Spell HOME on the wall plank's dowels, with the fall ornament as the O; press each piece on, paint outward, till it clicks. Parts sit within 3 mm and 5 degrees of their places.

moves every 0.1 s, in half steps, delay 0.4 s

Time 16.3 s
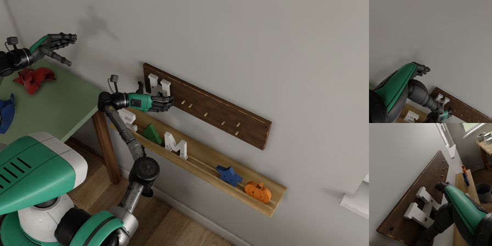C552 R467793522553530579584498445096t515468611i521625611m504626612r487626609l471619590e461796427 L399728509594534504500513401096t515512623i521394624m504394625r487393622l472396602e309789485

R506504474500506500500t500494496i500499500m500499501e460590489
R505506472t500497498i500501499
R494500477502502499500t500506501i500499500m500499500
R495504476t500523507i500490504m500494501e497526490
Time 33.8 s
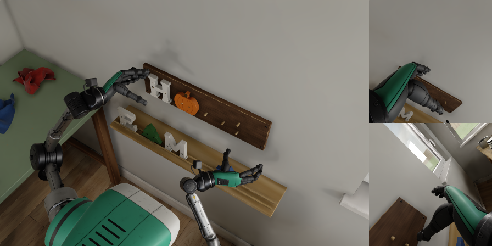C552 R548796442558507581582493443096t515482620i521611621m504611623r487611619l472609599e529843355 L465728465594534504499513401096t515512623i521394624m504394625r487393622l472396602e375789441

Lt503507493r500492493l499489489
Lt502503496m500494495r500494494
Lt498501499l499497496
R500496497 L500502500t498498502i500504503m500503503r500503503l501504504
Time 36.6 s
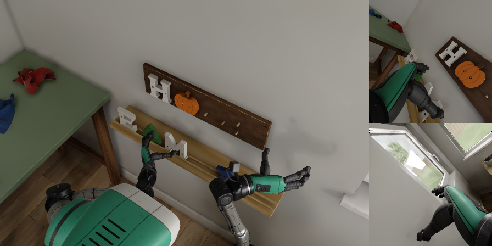C552 R570746408558507581581493442096t515482620i521611621m504611623r487611619l472609599e546823362 L475823477566514573574504433096t515518620i521388621m504388622r487387618l472390598e381838422

L504520502e517518478
L500506500
hold
R500500500
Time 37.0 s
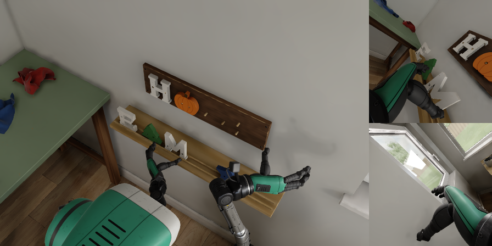C552 R570746408558507581581493442096t515482620i521611621m504611623r487611619l472609599e546823362 L478841479556510582583501444096t515518620i521388621m504388622r487387618l472390598e390849412

hold
hold
hold
L514502512
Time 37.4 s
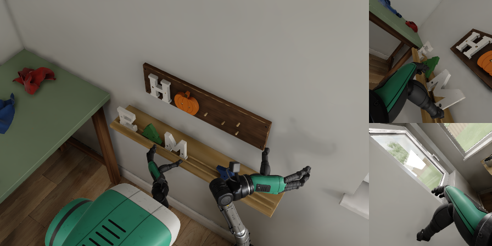C552 R570746408558507581581493442096t515482620i521611621m504611623r487611619l472609599e546823362 L478844480554510583584500445096t515518620i521388621m504388622r487387618l472390598e392851409

L526504526497498500500
L530502532
L525502531
L520500528
L515500524
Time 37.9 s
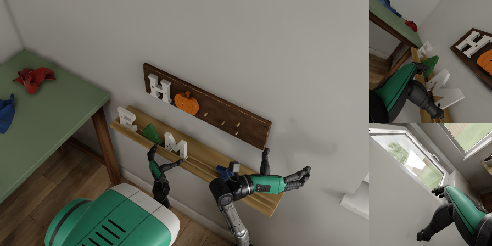C552 R570746408558507581581493442096t515482620i521611621m504611623r487611619l472609599e546823362 L480844481554510583584500446096t515518620i521388621m504388622r487387618l472390598e393852410

L509500516
hold
hold
Lt500497501i500505502m500502501r500503502l500503502
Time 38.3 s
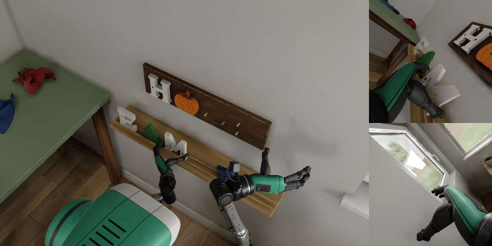C552 R571746408558507581581493442096t515482620i521611621m504611623r487611619l472609599e546823362 L485845488554511584584500446096t515518620i521388621m504388622r487387618l472390598e401852412

Lt500492504i500510504m500508503r500508503l500507505
Lt500489505i500512504m500511503r500512503l500509506
Lt500490503m500510502r500510501l500508505
Lt500498500i500498500m500497500r500502500l500502501
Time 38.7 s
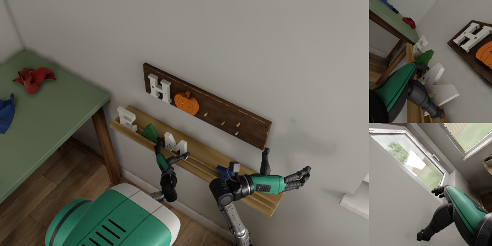C552 R571746408558507581581493442096t515482620i521611621m504611623r487611619l472609599e546823362 L486845489554511584584500446096t515518620i521389621m504388622r487387618l472390598e402852412

Lt500492501i500500501m500496499
Lt500485503i500505502m500499500
Li500508502m500502500r500501501
Lt500483504i499516503m500509501r500505501l500499500
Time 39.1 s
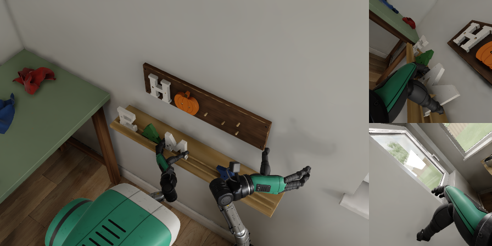C552 R571746408558507581581493442096t515482620i521611621m504611623r487611619l472609599e546823362 L486845489554511584584500446096t515512623i521398625m504398625r488399621l472400605e402852412

Lt500483504m500509501l500503501
Lt500481504m500507501
Li500511503m500504501
Lm500504500
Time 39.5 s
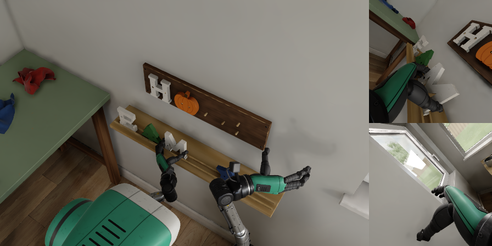C552 R571746408558507581581493442096t515482620i521611621m504611623r487611619l472609599e546823362 L486845489554511584584500446096t515508624i521395625m504396625r487396621l472401605e402852412

hold
hold
L500478500e500494510
L500454500e502490516
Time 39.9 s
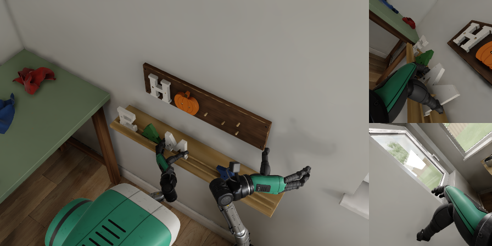C552 R571746408558507581581493442096t515482620i521611621m504611623r487611619l472609599e546823362 L486845489554511584584500446096t515510623i521397625m504398625r487398621l472404606e402852412

L502428503e508488519
L505412507e518488522
L509404513e527484527
L517404520e538480532
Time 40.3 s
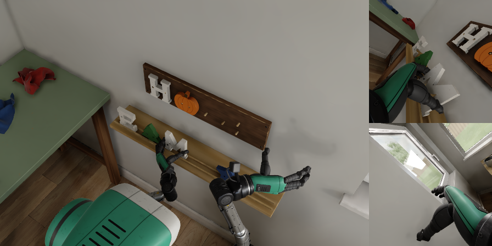C552 R571746408558507581581493442096t515482620i521611621m504611623r487611619l472609599e546823362 L486843489554511584584500446096t515510623i521397625m504398625r487398621l472404606e402851413

L527404517e550476533
L539410507e563474529
L554422486e574476518
L567438467500498500500e582478508
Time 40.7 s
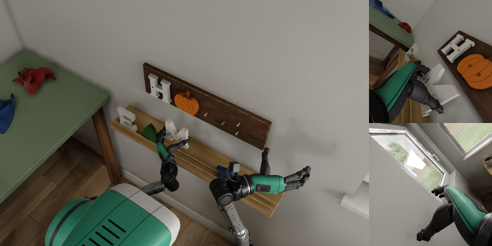C552 R571746408558507581581493442096t515482620i521611621m504611623r487611619l472609599e546823362 L487824491554511584584500446096t515510623i521397625m504398625r487398621l472404606e405848418

L575448454e584476501
L577452453e584474497
L574456462502500499500e578470496
L569462476e570468495
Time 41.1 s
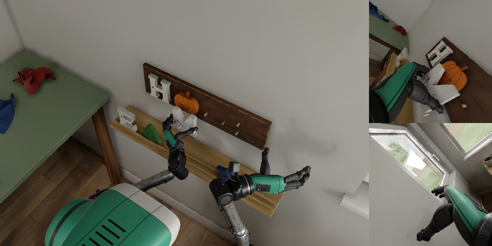C552 R570746408558507581581493442096t515482620i521611621m504611623r487611619l472609599e546823362 L496806491553511584584500446096t515510623i521397625m504398625r487398621l472404606e418843424

L553472489e554470496
L536482499
L517490503
hold
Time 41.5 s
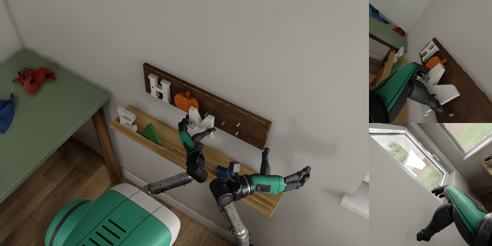C552 R571746408558507581581493442096t515482620i521611621m504611623r487611619l472609599e546823362 L512797482553511584585500447096t515510623i521397625m504398625r487398621l472404606e436838423

hold
hold
Lt499480504r501504501
hold
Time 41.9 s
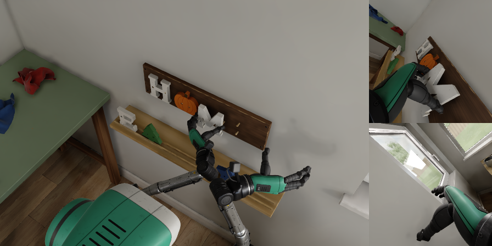C552 R571746408558507581581493442096t515482620i521611621m504611623r487611619l472609599e546823362 L519793482553511584585500447096t515510623i521397625m504398625r487398621l472404606e444833423

hold
L504500502
L506500505502500499500
L506498508
L506500508
L506500508
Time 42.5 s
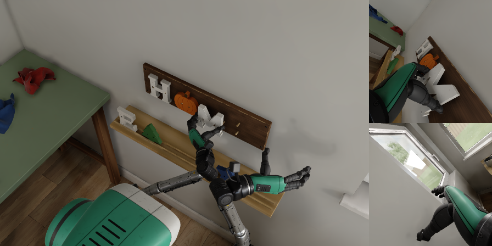C552 R571746408558507581581493442096t515482620i521611621m504611623r487611619l472609599e546823362 L519793482553511584585500447096t514510624i521397625m504398625r488398621l472404606e444833423

L507498510
L506498513
L506500513
hold
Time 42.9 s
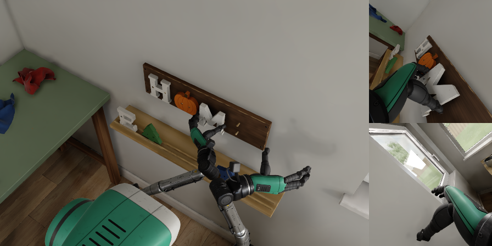C552 R571746408558507581581493442096t515482620i521611621m504611623r487611619l472609599e546823362 L520793484553510584585500447096t514510624i521397625m504398625r488398622l472404606e445832423

hold
hold
L506498508t501470504i499518503m501508501r500505501
L513498518t501461503i499522503m501511501r500507501
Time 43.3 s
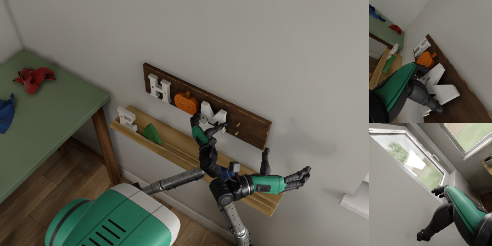C552 R571746408558507581581493442096t515482620i521611621m504611623r487611619l472609599e546823362 L522793486553510584585500447096t514510624i521397625m504398625r488398622l472404606e446831423

L515500521t501460503i499522503
L513500522t502460503i499522503
L513500522
Lt503458502m500512500r501506501
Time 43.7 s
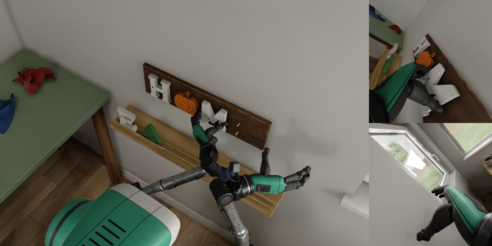C552 R571746408558507581581493442096t515482620i521611621m504611623r487611619l472609599e546823362 L523793487553510584585500447096t515510624i521398625m504398625r488398622l472404606e446831423

L506502513
L500504503501498502500
L496502498
L494502495
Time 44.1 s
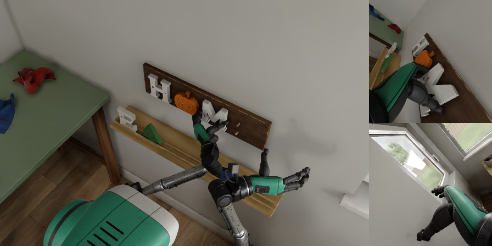C552 R570746407558507581581493442096t515482620i521611621m504611623r487611619l472609599e545823361 L524793488553510584584499446096t512509624i520398625m504398625r487398621l472404606e447829423

hold
Lt500459502
hold
R499498498
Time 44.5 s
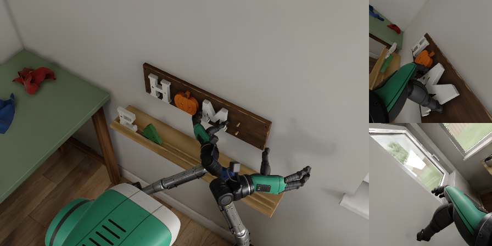C552 R571746408558507581581493442096t515482620i521611621m504611623r487611619l472609599e546823362 L524793488554510584584500446096t514508624i520397625m504398625r487398621l472404606e447830423

Lt499469503i500517503m500509501r500504501l500501501
Lt499490502i500506501m500503500r500501500l500500501
Lt500501500i500499500m500499500r500499500l500499500
Lt500501500i500499500m500499500r500499500
Lt500501500i500498500m500498500r500498500l500497499
Li500498499m500497500r500497500l500497498
